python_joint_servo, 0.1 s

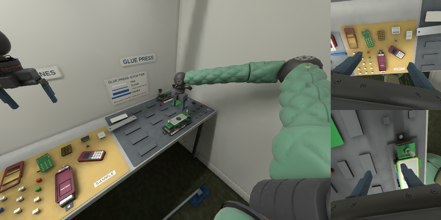R joints 113 61 -120 110 97 -77 118, 720 -374 99, 0 0 -100, -95 -31 0, 70. L joints 109 59 -90 113 106 -101 56, 677 299 322, 0 0 -100, 0 -100 0, 110. Torso joints 579. Base. Camera 143 -34 551, 75 -31 -59, -38 -92 0
right.servo_j([1.966, 1.062, -2.093, 1.927, 1.690, -1.340, 2.057])
right.gripper.move(0.070)
left.servo_j([1.902, 1.023, -1.562, 1.977, 1.842, -1.765, 0.982])
left.gripper.move(0.110)
torso.move(0.579)
base.move(0.000, 0.000, 0.000)

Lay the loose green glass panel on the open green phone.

right.servo_j([1.937, 1.025, -2.092, 1.805, 1.702, -1.323, 1.964])
left.servo_j([1.903, 1.024, -1.562, 1.979, 1.843, -1.765, 0.983])
